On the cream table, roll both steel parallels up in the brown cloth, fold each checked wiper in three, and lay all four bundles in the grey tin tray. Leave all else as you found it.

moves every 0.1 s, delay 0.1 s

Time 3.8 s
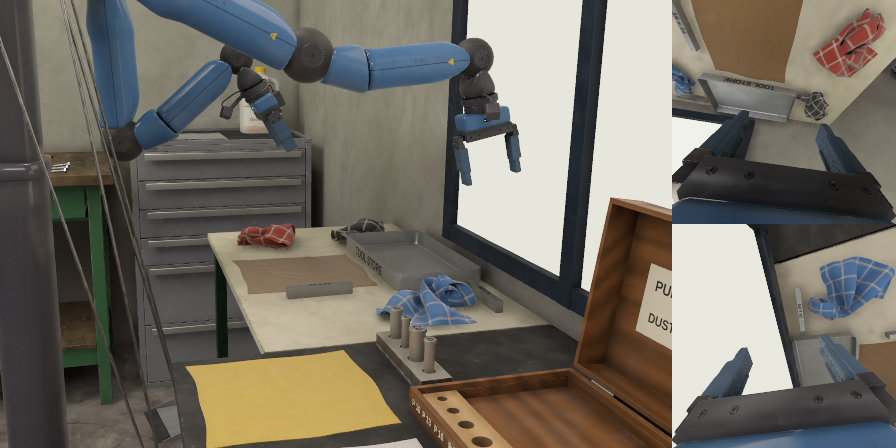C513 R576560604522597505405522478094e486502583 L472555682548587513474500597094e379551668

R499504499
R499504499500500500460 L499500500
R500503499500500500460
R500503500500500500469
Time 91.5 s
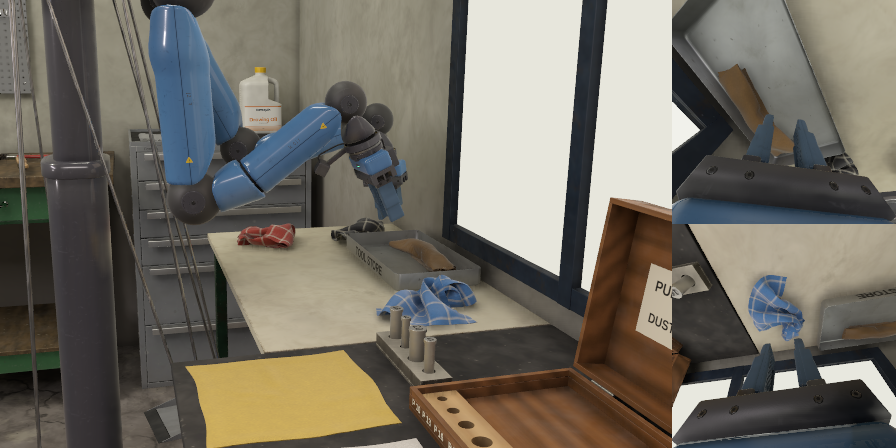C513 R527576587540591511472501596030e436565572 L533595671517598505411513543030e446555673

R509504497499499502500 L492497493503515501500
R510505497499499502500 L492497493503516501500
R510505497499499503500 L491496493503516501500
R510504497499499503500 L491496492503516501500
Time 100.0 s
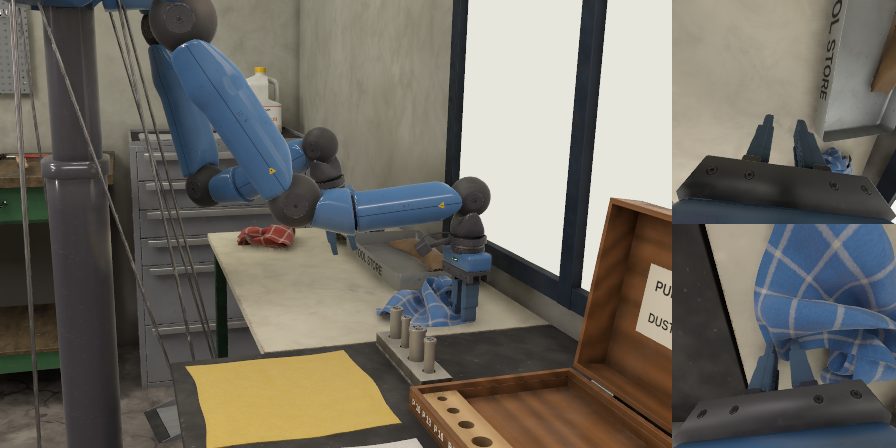C513 R561623578500600500464500593019e481566574 L505604629523597507597476509030e427575663

R498504503500500500494
R498503503
R499503501500500500495
R499504501
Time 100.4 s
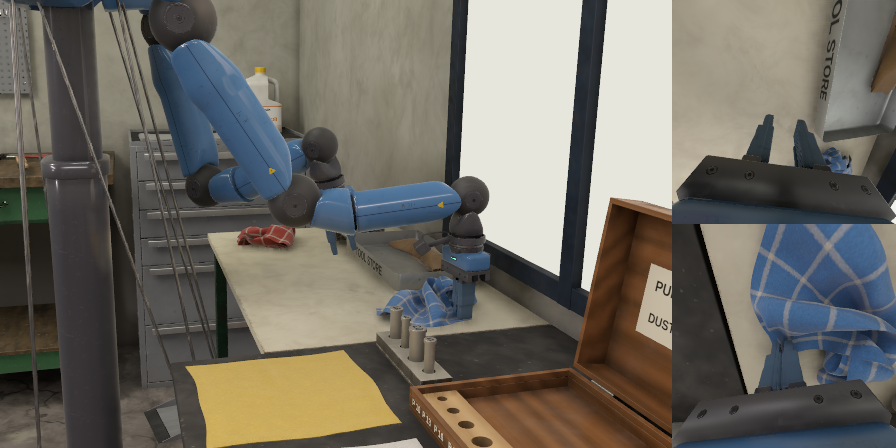C513 R560623579500600500464500593004e481566574 L505604629523597507597476509030e427575663

hold
R499504500
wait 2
R499497498502503500500
R498492495504506500500
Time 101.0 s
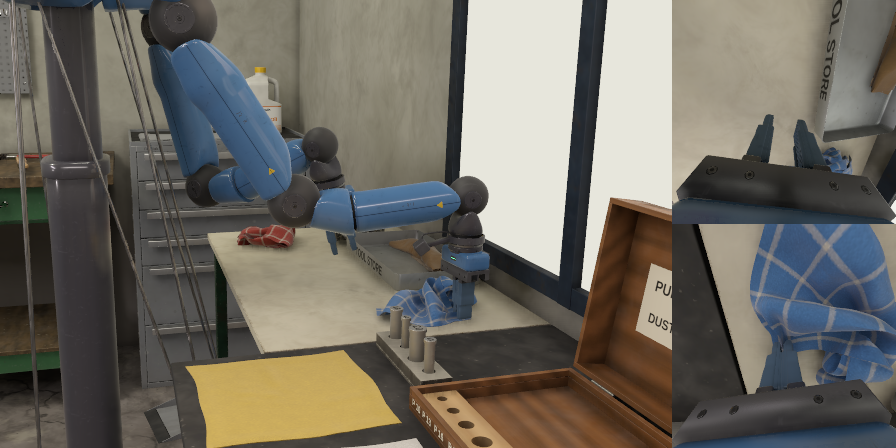C513 R560623579501600500464501593003e480566574 L505604629523597507597476509030e427575663

R498486493505508499500
R498482492506510499500
R497481491506511499500
R497482490506511499500
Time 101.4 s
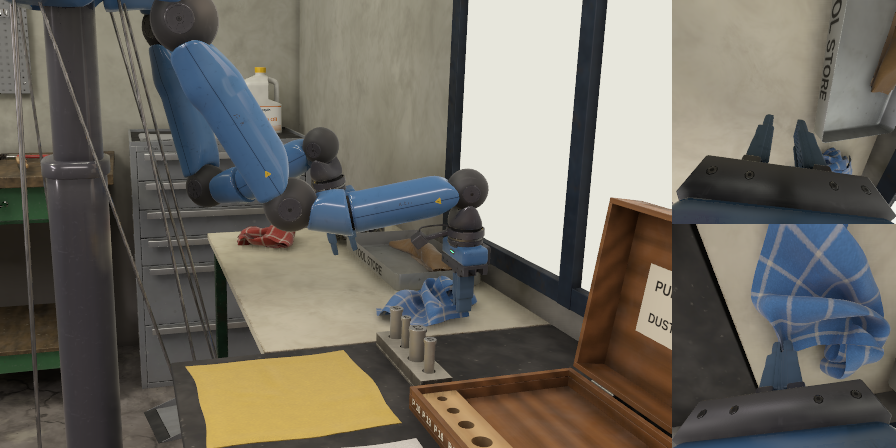C513 R560618577502600507475494597002e479567572 L506604629523597507597477509030e427576663

R497485489506511500500
R497488489507512500500
R496489488507512501500
R495489487507513502500
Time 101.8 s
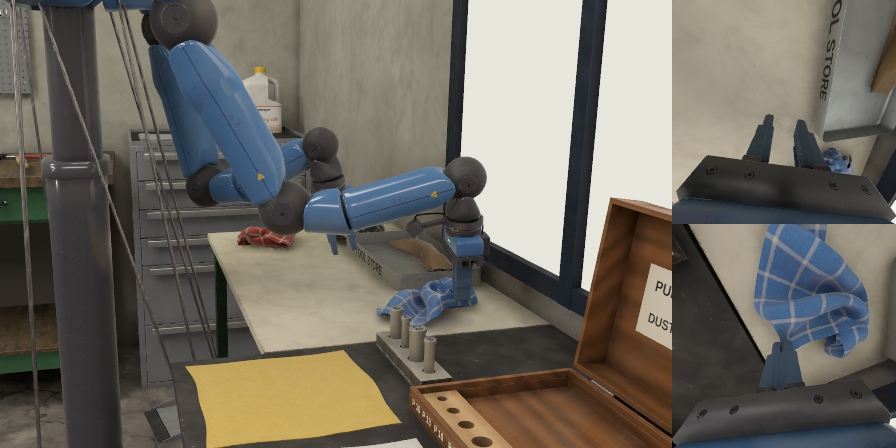C513 R558611572505599515490486599002e476569568 L505604629523597507597477509030e427575663

R494490486507514502500
R493491485508514501500
R492491484508515501500
R493491484508515501500
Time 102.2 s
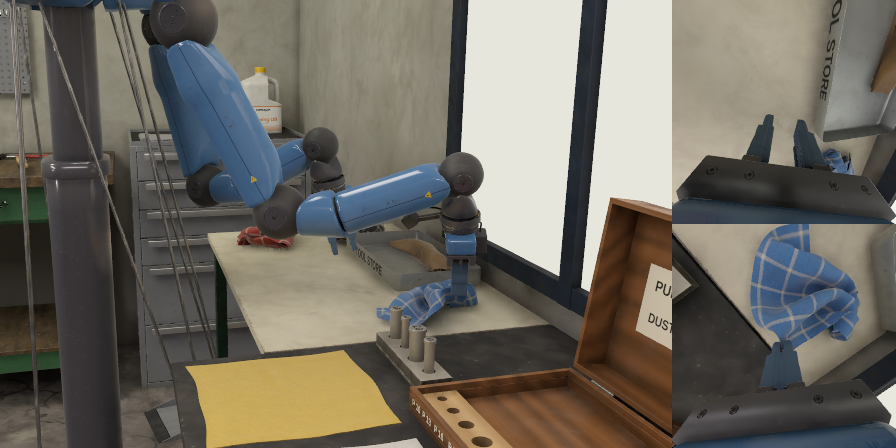C513 R556607567508597524511475596003e474570564 L505604629523597507597477509030e427575663

R493492484507513502500
R493493485507512502500
R494494487506512501500
R495494488505511501500
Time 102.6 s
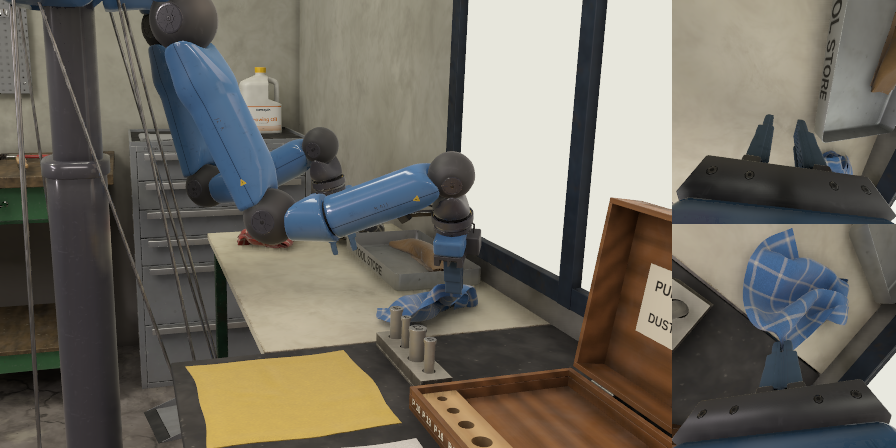C513 R552603559513593535533463587003e471571561 L505604629523597507597477509030e427575663

R496495491505508501500
R497496493504506501500
hold
R500499499500501500500
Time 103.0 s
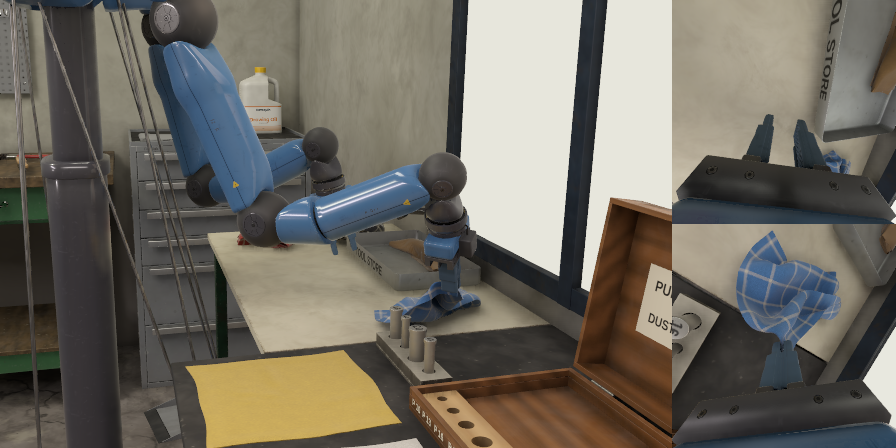C513 R550600554517590539545458579003e468571558 L505604629523597507597477509030e427575663

hold
hold
hold
hold
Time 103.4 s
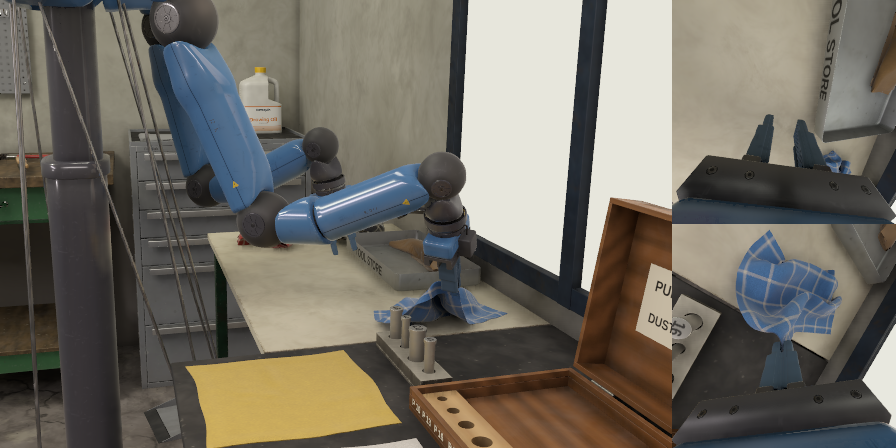C513 R550600554517590539546458578003e468571558 L505604629523597507597477509030e427575663

L501500498
L505501490500500502500
L509503479499499503500
L513504470498499504500
L516505465498499505500
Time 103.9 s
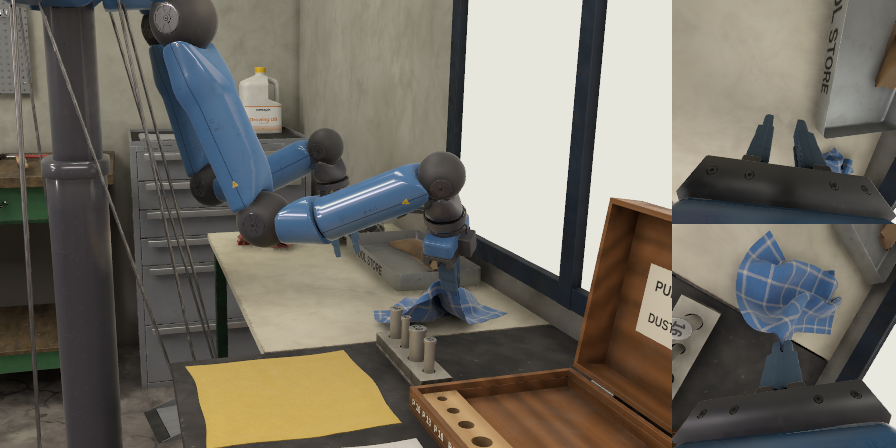C513 R550600554517590539546458578003e468571558 L507605626521598507597478509030e431574660

L518505462498499506500
L517505461498499506500
L515505466497499505500
L513506471497499504500
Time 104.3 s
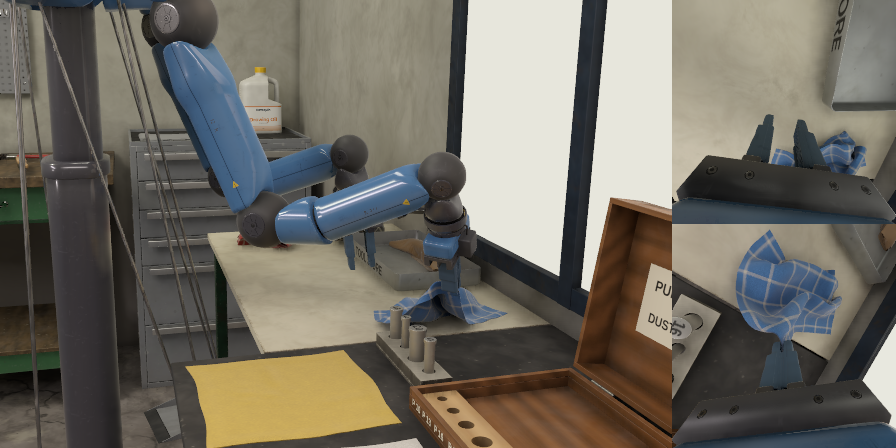C513 R550600554517590539546458578003e468571558 L514607607512599504599488511030e444567649

L512507474498499504500
L511508476498498504500
L510509478498498503500
L509509480499499503500
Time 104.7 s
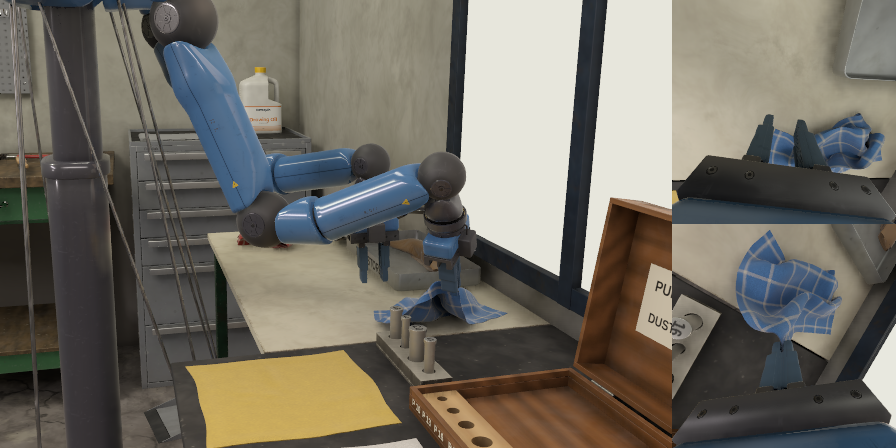C513 R550600554517590539546458578003e468571558 L520611595504600502599496514030e453558641

L507507483499499503500
L505505488
L502503494
L501500499499500500500
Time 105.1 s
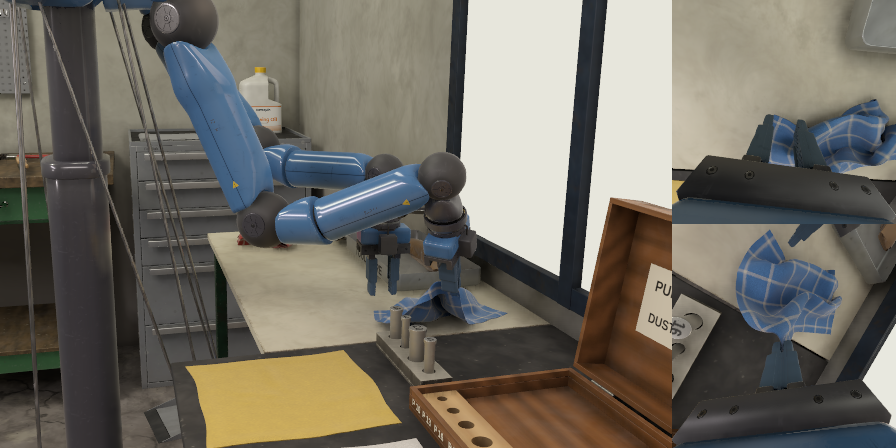C513 R550600554517590539546458578003e468571558 L523614587500600501599500516030e459550635

hold
hold
L498502498500503500497
L496504496500506500500
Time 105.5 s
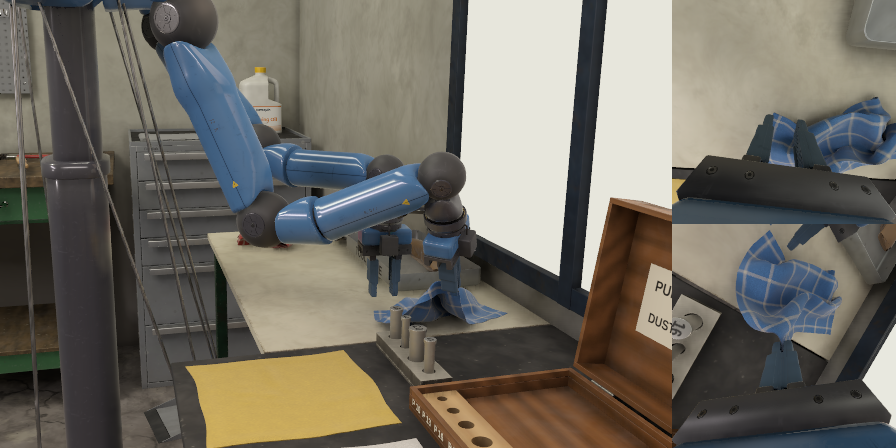C513 R550600554517590539546458578003e468571558 L523615587500600500599500516030e459550635

L496505495500509500500
L496506495500510500500
L496506495500509500500
L497507496500506500500
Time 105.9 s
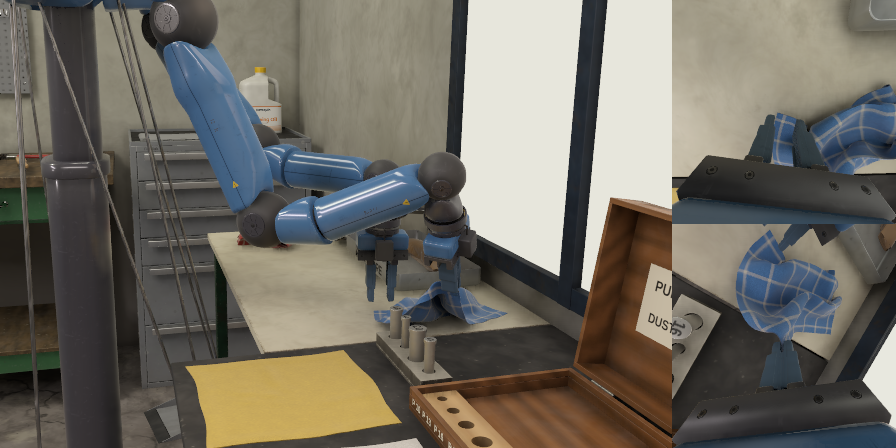C513 R550600554517590539546458578003e468571558 L521617585500600500600500503027e459549634

L499507498500503500500
L500507499
L500507499
L501506500
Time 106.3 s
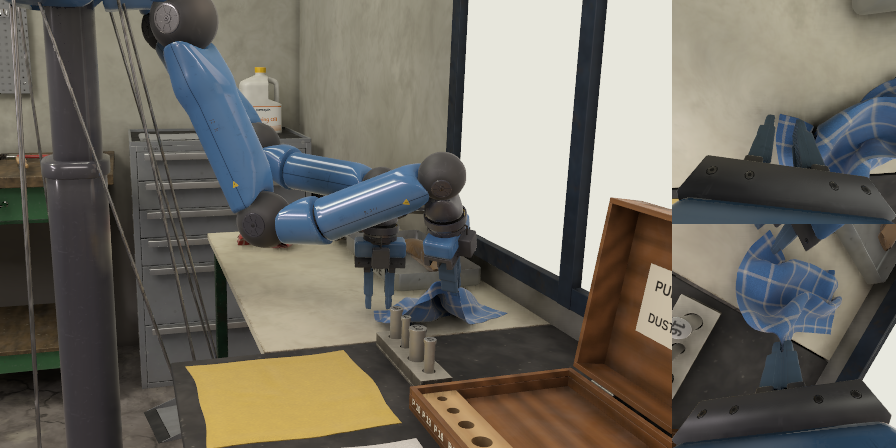C513 R550600554517590539546458578003e468571558 L520620584500600500600500497027e459548633

L502504500
L503502500
L505501500
L506501500
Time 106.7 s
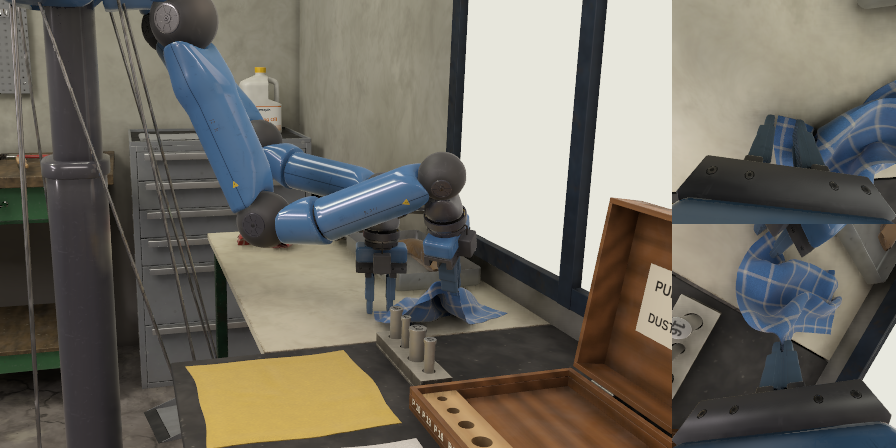C513 R550600554517590539546458578003e468571558 L521622584500600500600500497027e460547632

L505500500
L504500500
hold
hold
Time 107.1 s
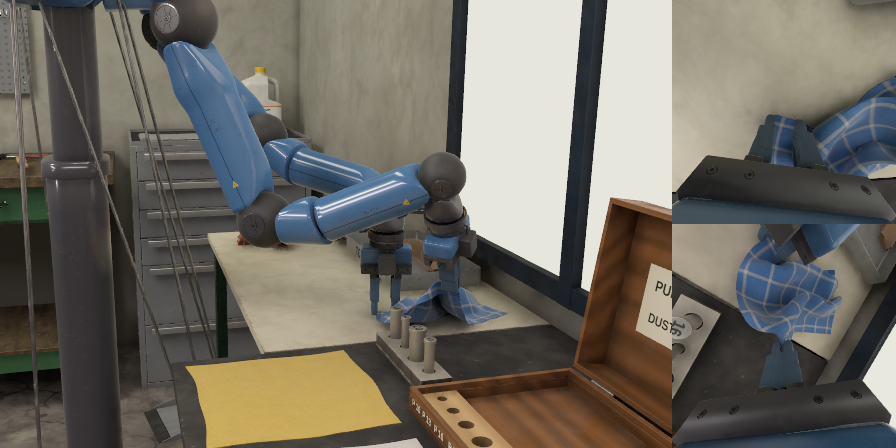C513 R550600554517590539546458578003e468571558 L523623584500600500600500497027e463543631

L500500500
hold
hold
hold
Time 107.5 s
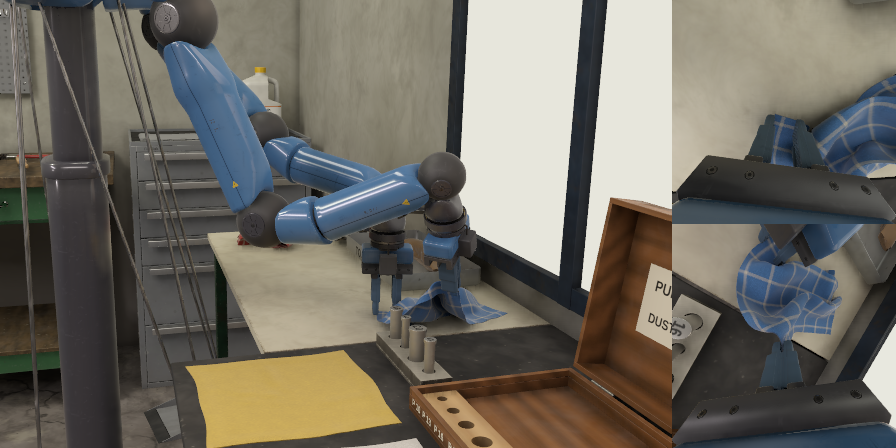C513 R550600554517590539546458578003e468571558 L524623583500600500600500497027e463543631

L500502500
L500503500
L499504501
hold
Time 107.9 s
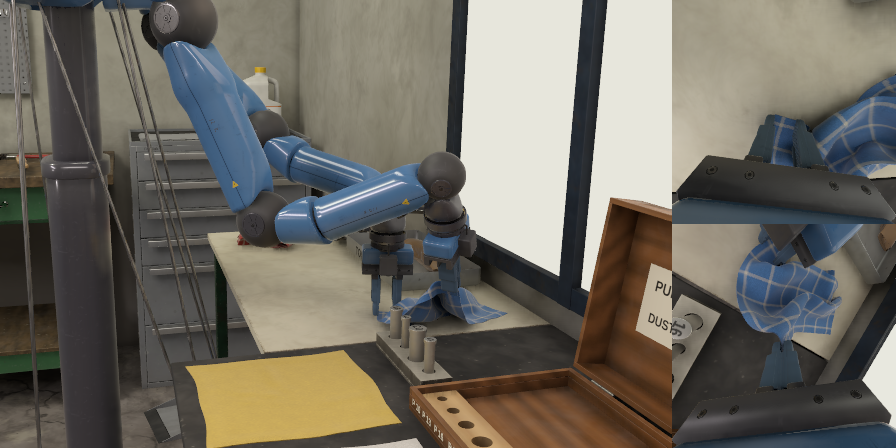C513 R550600554517590539546458578003e468571558 L524623583500600500600500497027e463542631

hold
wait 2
R500500500 L499504501500500501496
L500503501
hold
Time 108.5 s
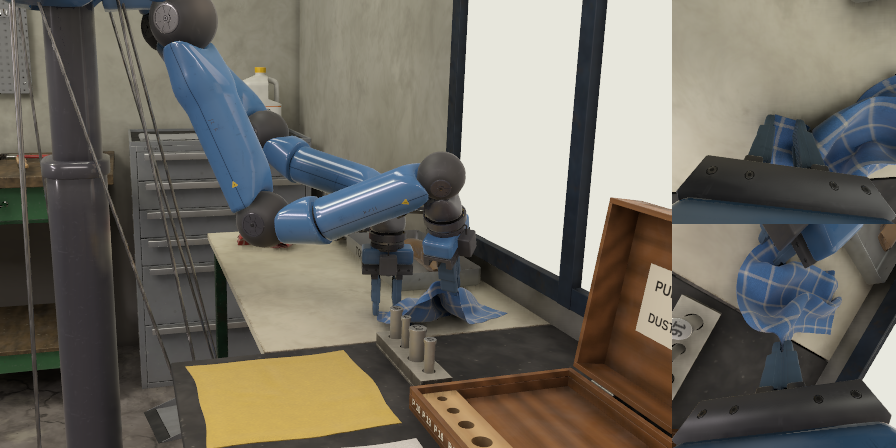C513 R550600554517590539546458578003e468571558 L524623583500600500600500497027e464542631

L500504501500500500500
hold
L499503501
L499503501500500500496
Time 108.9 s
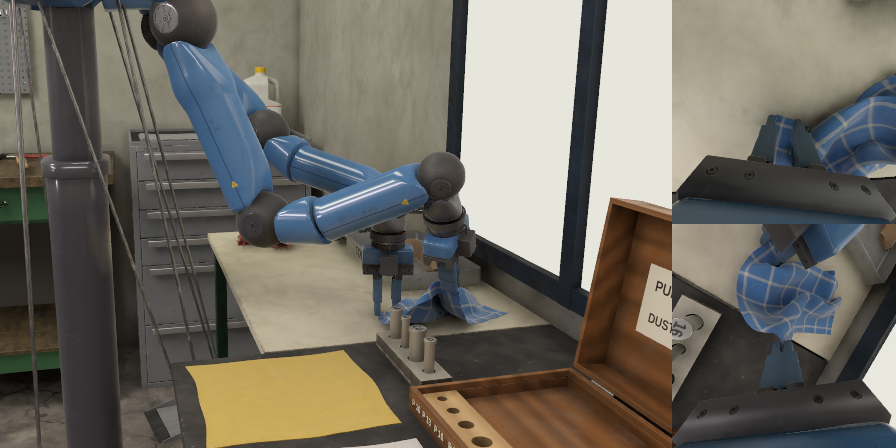C513 R549600554517590539546458578003e468571558 L524623583500600500600500497023e464542631

hold
L500504501501500501495
hold
L500504501500500500496
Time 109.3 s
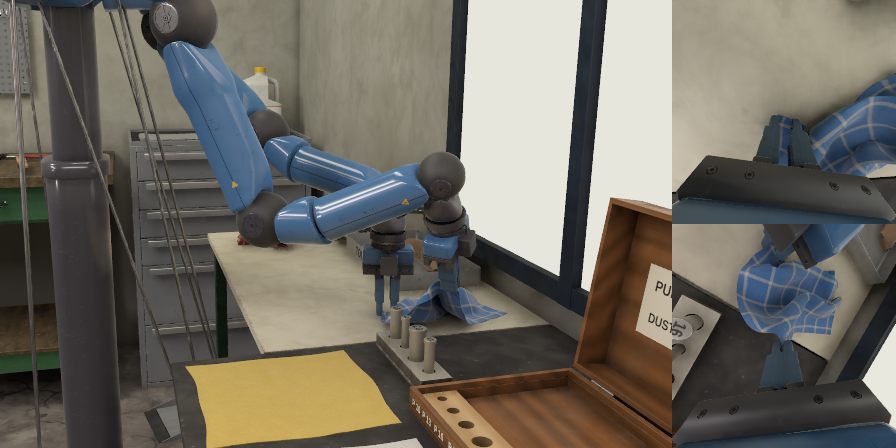C513 R550600554517590539546458578003e468571558 L525623583500600500600500497016e464541630

hold
L500504501500500500494
L501504501500500501494
L502503501500500501495
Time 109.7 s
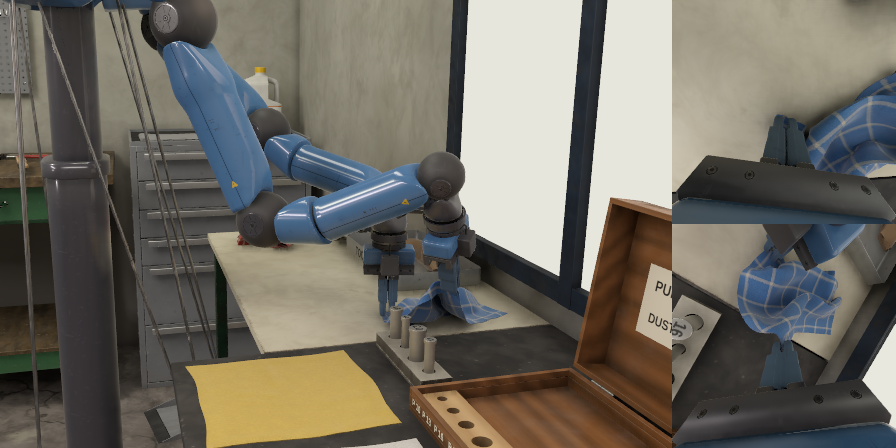C513 R549600554517590539546458578003e468571558 L525623583500600500600500497004e464541630

hold
L500504501
hold
hold
